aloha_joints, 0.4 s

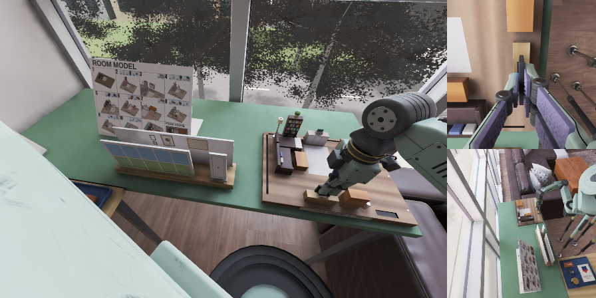R joints 77 101 -72 127 110 -97 -61, 579 -67 94, 0 0 -100, -91 -41 0, 5. Torso joints 566. Base. Head 34 48. Camera 221 44 514, 55 37 -74, 56 -83 0
[1.336, 1.768, -1.265, 2.220, 1.913, -1.689, -1.057, 0.04, 0.566, 0.000, 0.000, 0.000, 0.594, 0.838]

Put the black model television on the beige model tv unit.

[1.337, 1.757, -1.282, 2.230, 1.895, -1.681, -1.053, 0.00, 0.566, 0.000, 0.000, 0.000, 0.591, 0.837]
